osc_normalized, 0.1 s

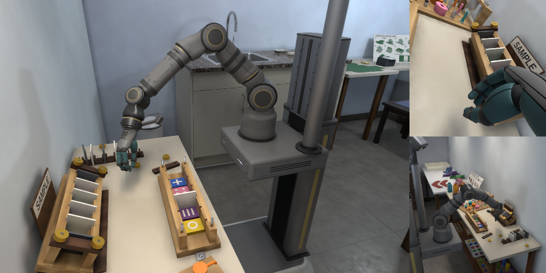R 543 98 87, -4 12 -99, 63 77 7, 12, tips 12 27 105, 19 52 105, 6 52 105. Base. Camera 532 837 540, -27 -86 -44, -96 29 1

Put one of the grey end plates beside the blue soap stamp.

[-0.002, 0.004, 0.001, 0.000, 0.000, 0.000, 0.71, 0.000, 0.000, 0.000, 0.000, 0.000, 0.000, 0.000, 0.000, 0.000, 0.006, -0.011, 0.000]
